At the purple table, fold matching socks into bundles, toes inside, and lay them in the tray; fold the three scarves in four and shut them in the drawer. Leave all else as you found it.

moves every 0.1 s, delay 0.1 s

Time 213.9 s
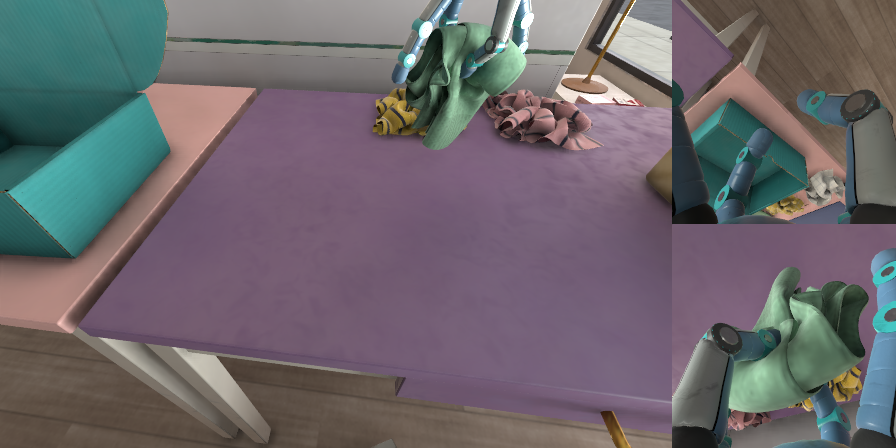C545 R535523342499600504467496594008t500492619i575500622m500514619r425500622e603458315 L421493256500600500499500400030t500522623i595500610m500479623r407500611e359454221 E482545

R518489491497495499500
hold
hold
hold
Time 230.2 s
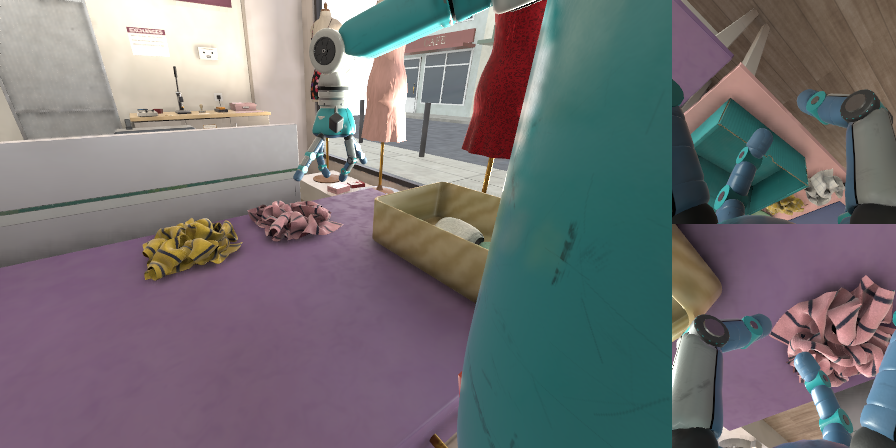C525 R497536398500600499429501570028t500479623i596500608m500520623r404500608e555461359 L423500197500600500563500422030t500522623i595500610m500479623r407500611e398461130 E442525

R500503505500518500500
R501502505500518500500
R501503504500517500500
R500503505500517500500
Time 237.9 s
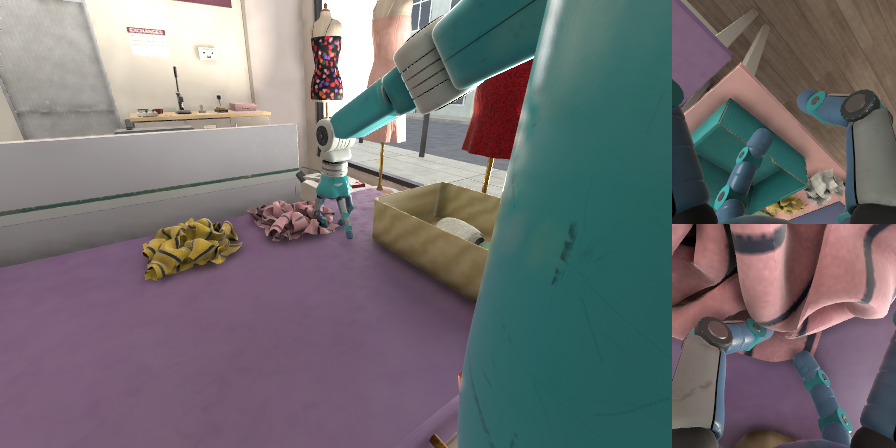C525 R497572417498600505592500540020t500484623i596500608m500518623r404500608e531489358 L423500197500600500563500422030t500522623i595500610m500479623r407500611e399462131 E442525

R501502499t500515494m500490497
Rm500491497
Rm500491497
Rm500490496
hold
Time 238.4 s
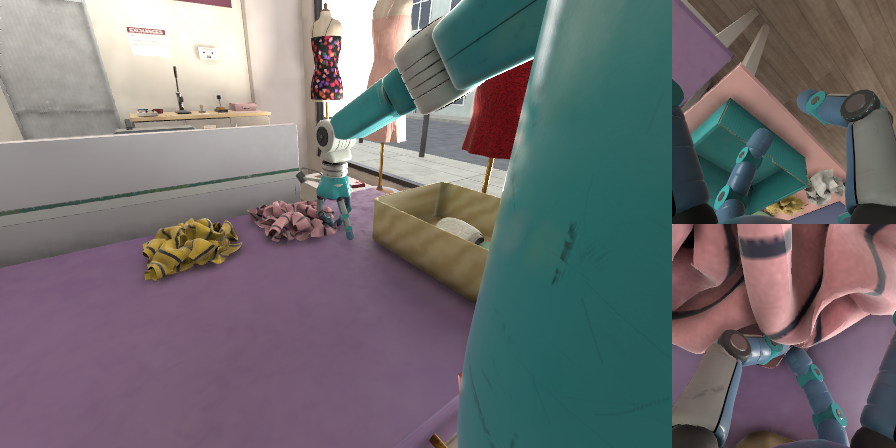C525 R497572417498600505592500540000t500496621i596500608m500510622r404500608e531489358 L423500197500600500563500422030t500522623i595500610m500479623r407500611e399462131 E442525

Rm500490495
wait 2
R500496499
R500493499e503490502
R501490500e504488502
R501489499e506491501
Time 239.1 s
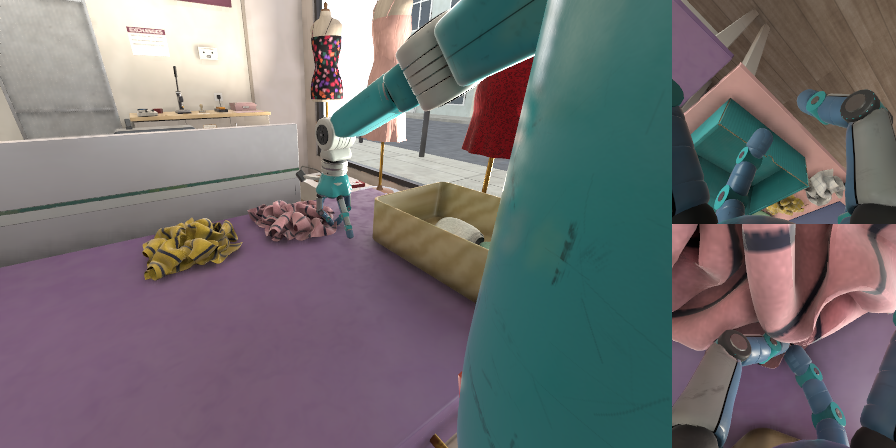C525 R497571417498600505592500540000t500496621i596500608m500510622r404500608e532487358 L423500197500600500563500422030t500522623i595500610m500479623r407500611e399461130 E442525

R501489499
R501489499500499500500
R500486498500498500500
R500482496499496500500
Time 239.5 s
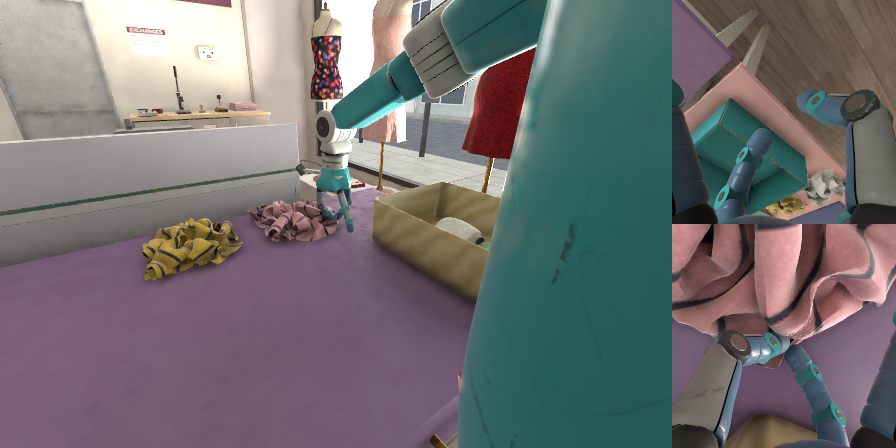C525 R497567417498600505591500541000t500496621i596500608m500510622r404500608e535483359 L423500197500600500563500422030t500522623i595500610m500479623r407500611e399461130 E442525

R500479495499494499500
R499478494498494499500
R500478493498494499500
R500477494498493499500
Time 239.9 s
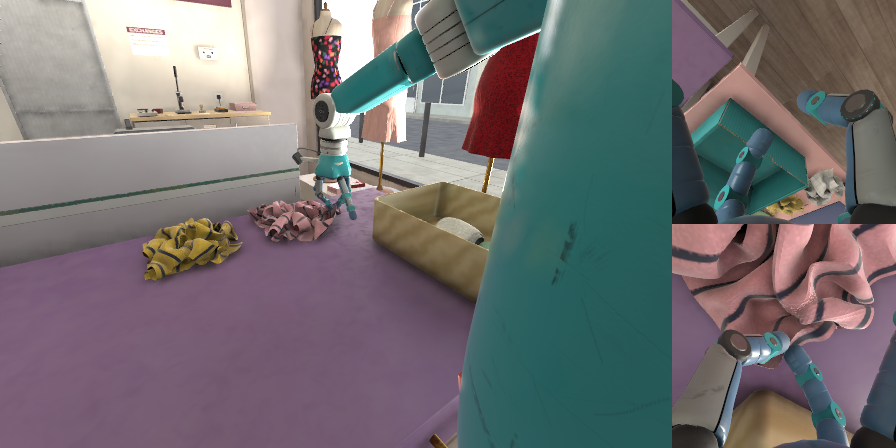C525 R496559415499600503588500548000t500496621i596500608m500510622r404500608e538477360 L423500197500600500563500422030t500522623i595500610m500479623r407500611e399461130 E442525

R500477493499492499500
R499476491500492500500
R498473488501491501500
R498471484502489501500
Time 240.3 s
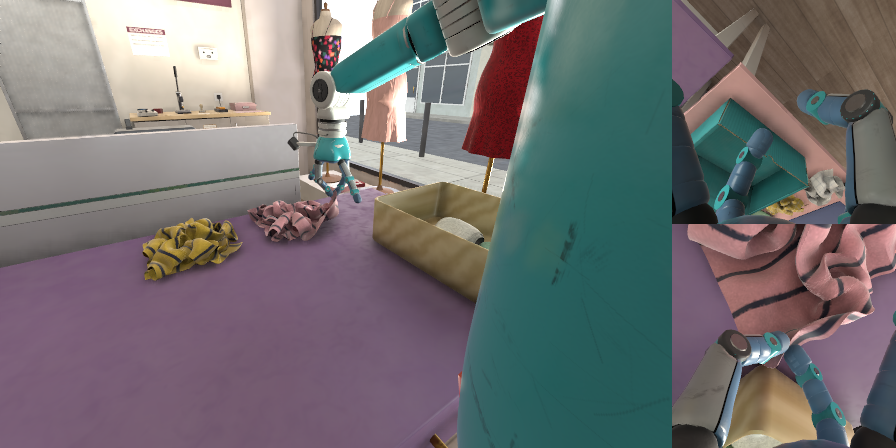C525 R496549412499600501582500557000t500496621i596500608m500510622r404500608e543471361 L423500197500600500563500422030t500522623i595500610m500479623r407500611e399462130 E442525

R498471483503488501500m500490495
R497471483503487501500e515478497
R497471483503487501500
R497471483503488501500m500489495
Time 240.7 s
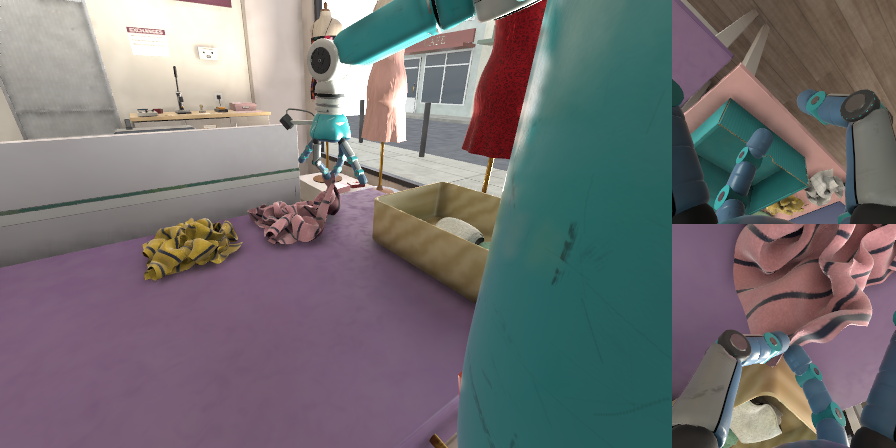C525 R494537405497600505570498571000t500496621i596500608m500509622r404500608e551461360 L423500197500600500563500422030t500522623i595500610m500479623r407500611e398462130 E442525

R497471483503488501500
R497471483503488501500
R497470483503488501500m500489494
R497471483504488501500
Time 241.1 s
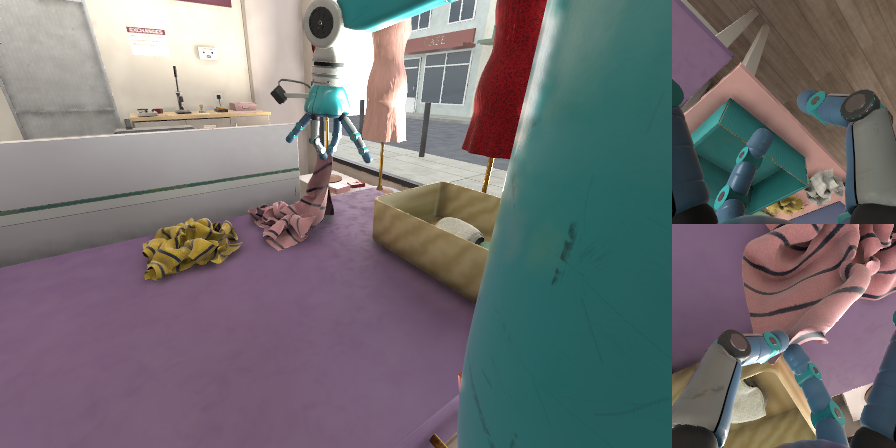C525 R493524397494599510556495583000t500495622i596500608m500509622r404500608e557454358 L423500197500600500563500422030t500522623i595500610m500479623r407500611e399461130 E442525

R498471483504488501500
R497471483503488501500
R498472482504488500500
R498472481505488500500
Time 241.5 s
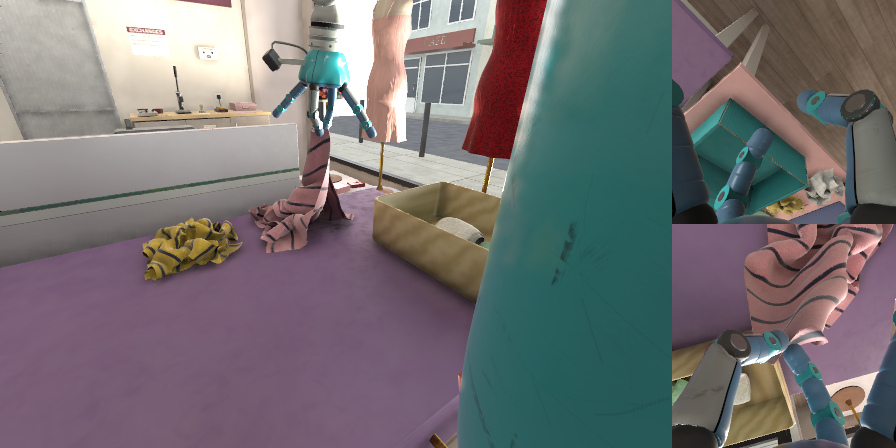C525 R491512390491599514539491592000t500495622i596500608m500509622r404500608e563450356 L423500197500600500563500422030t500522623i595500610m500479623r407500611e398461130 E442525

R498473480505489500500
R498473480505489500500
R498473480506489500500
R498473480506489499500
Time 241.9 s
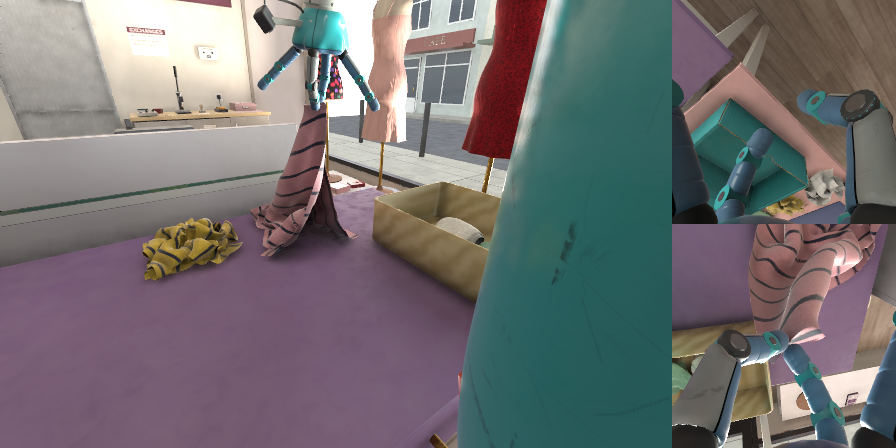C525 R490500382488597520523483596000t500495622i596500608m500509622r404500608e567447353 L423500197500600500563500422030t500522623i595500610m500479623r407500611e399461130 E442525

R498473480506489499500
R499473480505489500500
R499473480505489500500
R498473480506489500500
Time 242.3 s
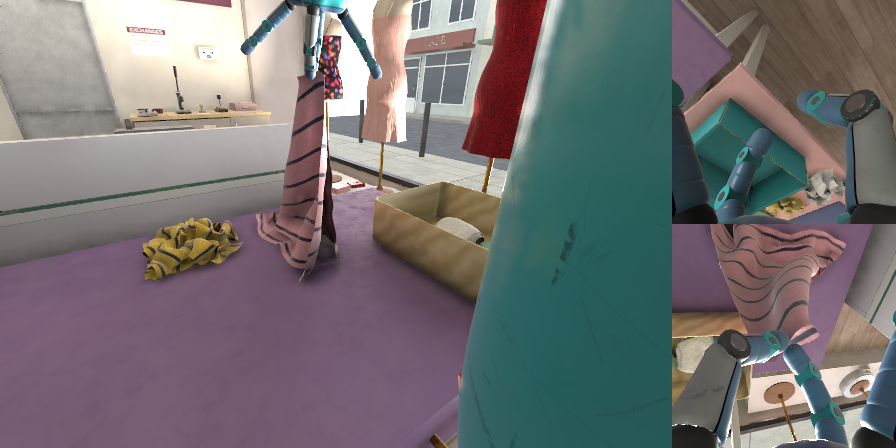C525 R489488373484595527506474596000t500495622i596500608m500509622r404500608e569444352 L423500197500600500563500422030t500522623i595500610m500479623r407500611e399461130 E442525

R498473480506489500500
R498473480506489500500
R498473480506489500500
R499475481505490499500
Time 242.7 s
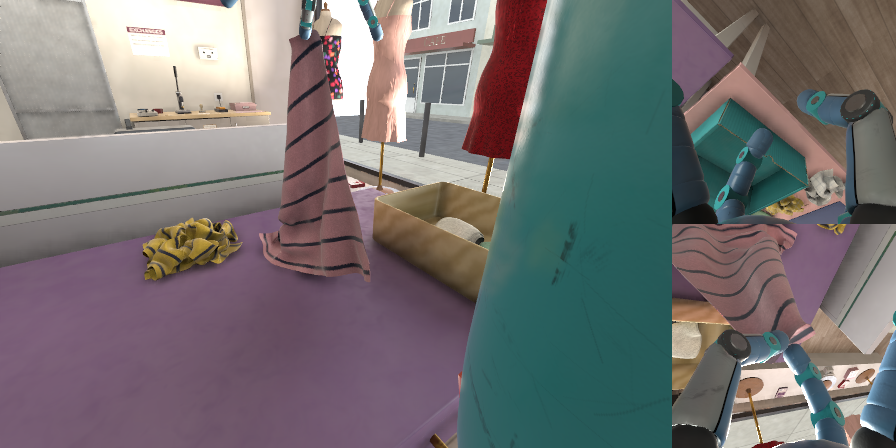C525 R487477364479592532490465593000t500495622i596500608m500509622r404500608e569442351 L423500197500600500563500422030t500522623i595500610m500479623r407500611e399461130 E442525

R499484488503494499500
R500494496501498500500
hold
hold
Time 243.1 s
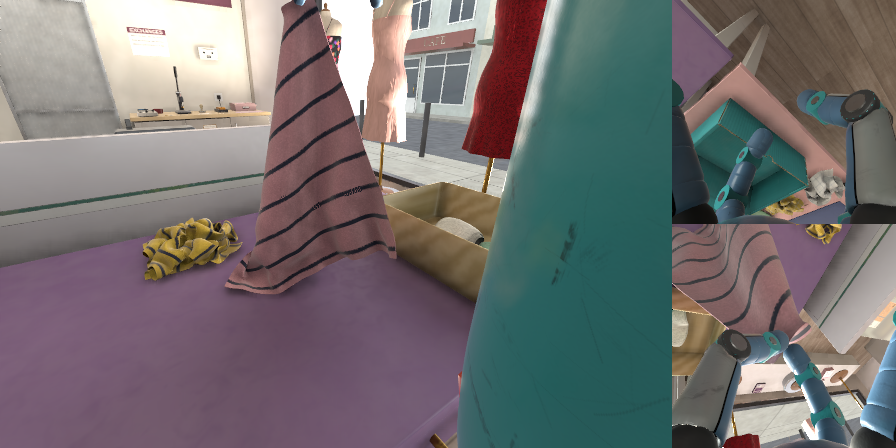C525 R487470359476591535481460590000t500495622i596500608m500509622r404500608e568441351 L423500197500600500563500422030t500522623i595500610m500479623r407500611e399461131 E442525

E501499
E511486
E527465
E540448
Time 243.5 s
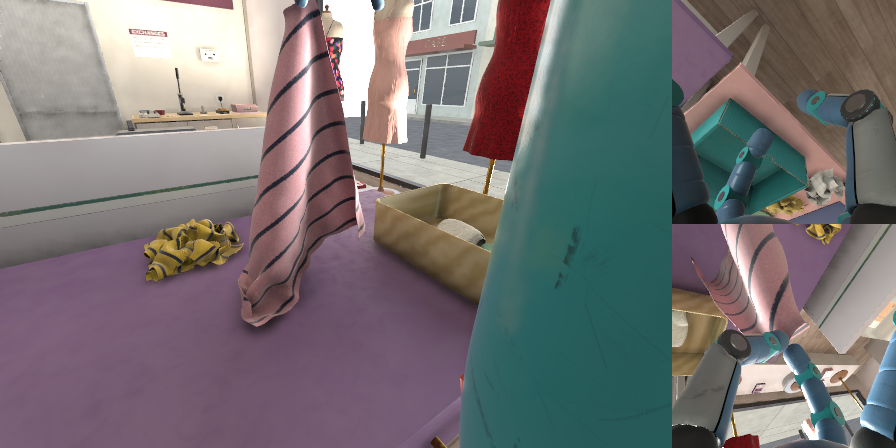C524 R488470359477591535482460590000t500495622i596500608m500509622r404500608e570441350 L423500198500600500562500422030t500522623i595500610m500479623r407500611e398462131 E443524

E537451
hold
hold
hold
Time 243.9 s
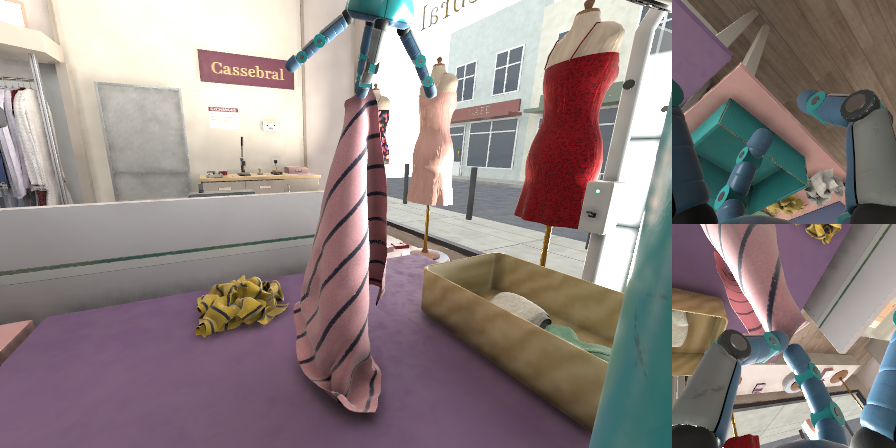C513 R508475358482591538496460592000t500495622i596500608m500509622r404500608e587446337 L419505208500600500550500413030t500522623i595500610m500479623r407500611e384466147 E451513

hold
hold
hold
hold
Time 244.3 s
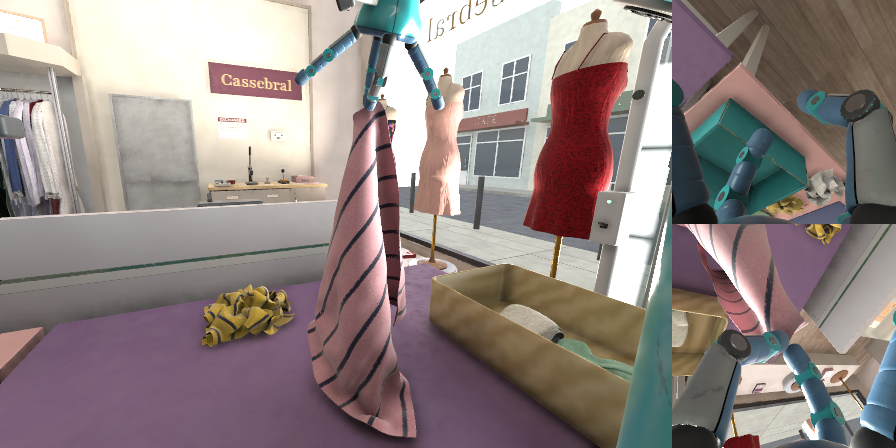C512 R510475358483591538497460592000t500495622i596500608m500509622r404500608e588446336 L419505209500600500549500413030t500522623i595500610m500479623r407500611e383467148 E452512

hold
hold
hold
hold
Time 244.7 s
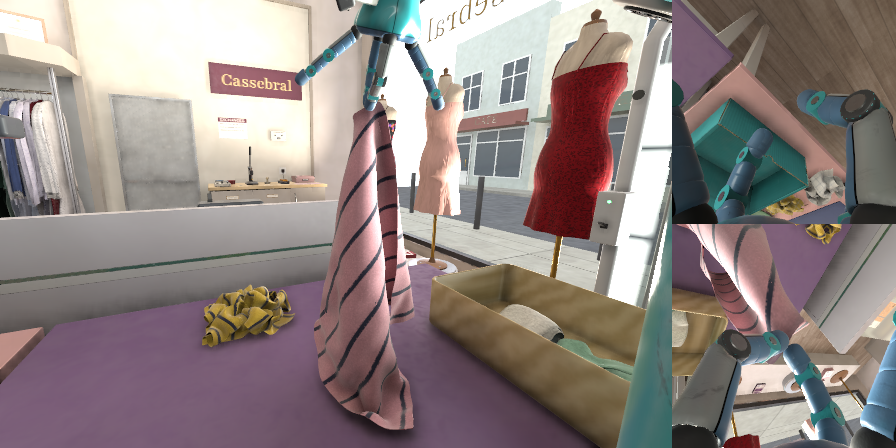C512 R510475358483591538497460592000t500495622i596500608m500509622r404500608e588446336 L419505209500600500549500413030t500522623i595500610m500479623r407500611e383467148 E452512

hold
hold
hold
hold
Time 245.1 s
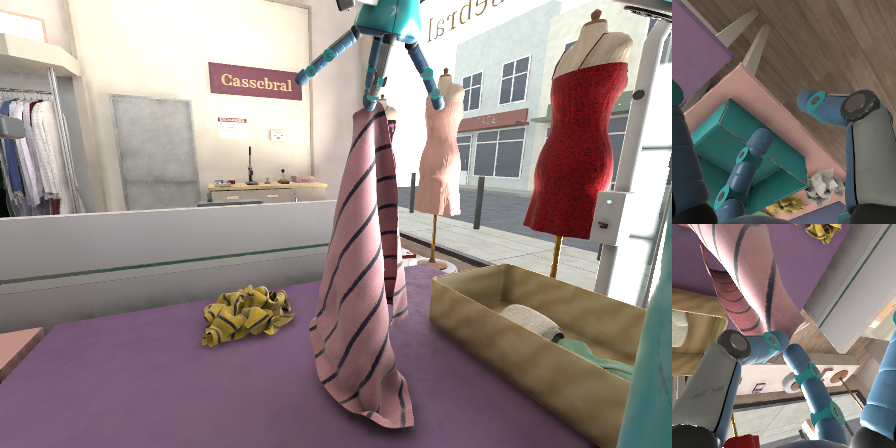C512 R510475358483591538497460592000t500495622i596500608m500509622r404500608e588446336 L419505209500600500549500413030t500522623i595500610m500479623r407500611e383467148 E452512

hold
hold
hold
hold
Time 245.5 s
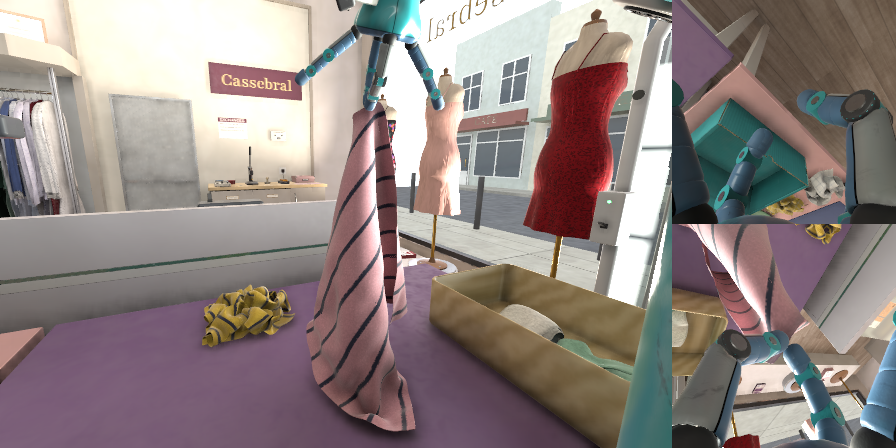C512 R510475358483591538497460592000t500495622i596500608m500509622r404500608e588446336 L419505209500600500549500413030t500522623i595500610m500479623r407500611e383467148 E452512

hold
hold
hold
hold
